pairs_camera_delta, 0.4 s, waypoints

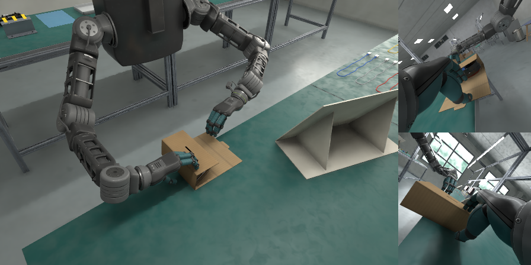R -51 120 836, 50 39 77, 67 -74 -6, 67, tips 15 7 124, 21 88 125, 4 90 125, -12 88 122. L 55 -7 997, -33 90 30, 57 -6 82, 39, tips 15 -21 124, 21 -75 125, 4 -76 125, -12 -78 122. Base. Camera 1492, 1 -75 -66

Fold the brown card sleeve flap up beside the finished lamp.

R: position x=-3 y=+6 z=+5 rotation rx=-0.3 ry=-0.8 rz=+1.2 grip=-16 thumb thumb_x=+0 thumb_y=+0 thumb_z=+0 index index_x=+0 index_y=-6 index_z=+0 middle middle_x=-1 middle_y=-16 middle_z=-1 ring ring_x=+0 ring_y=+0 ring_z=+0 | L: position x=-6 y=-9 z=+23 rotation rx=-8.3 ry=-7.9 rz=+2.6 grip=+6 thumb thumb_x=+0 thumb_y=+5 thumb_z=+0 index index_x=+0 index_y=-2 index_z=+0 middle middle_x=+0 middle_y=-1 middle_z=+0 ring ring_x=+0 ring_y=-1 ring_z=+0 | base forward=+0 left=+0 turn_left=+0.0
